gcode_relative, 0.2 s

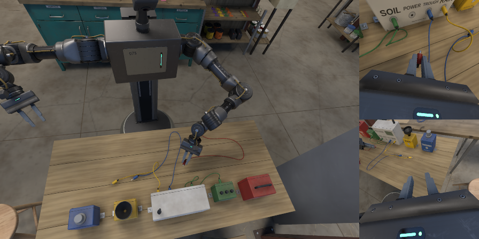R 368 -500 308, 66 38 -64, 50 -87 -1, 30. L 602 129 75, 51 -40 -76, -61 -79 0, 13. Camera 872 -90 1020, -48 23 -85, 25 96 12

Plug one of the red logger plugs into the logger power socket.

T2 G91 G1 X27.7 Y-20.0 Z-5.2 A0.3 B0.0 C12.0 S0.0
